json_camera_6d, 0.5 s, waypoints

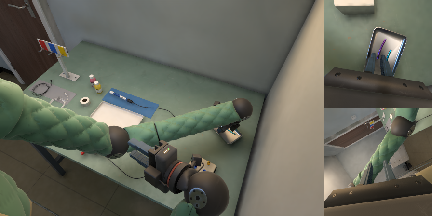R -69 103 567, -76 -33 56, 4 84 54, 30. L 280 98 1063, -13 45 88, 80 -48 36, 16. Camera 911, -2 -63 -77
{"right": {"position": [-0.069, 0.103, 0.567], "rotation": [0.651, -0.431, 0.624, 0.037, 0.840, 0.541], "gripper": 0.030}, "left": {"position": [0.280, 0.098, 1.063], "rotation": [-0.583, -0.756, 0.298, 0.802, -0.476, 0.361], "gripper": 0.016}}

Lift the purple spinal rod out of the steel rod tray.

{"right": {"position": [-0.069, 0.103, 0.567], "rotation": [0.651, -0.431, 0.624, 0.037, 0.840, 0.541], "gripper": 0.030}, "left": {"position": [0.281, 0.099, 1.063], "rotation": [-0.578, -0.759, 0.300, 0.805, -0.471, 0.360], "gripper": 0.000}}
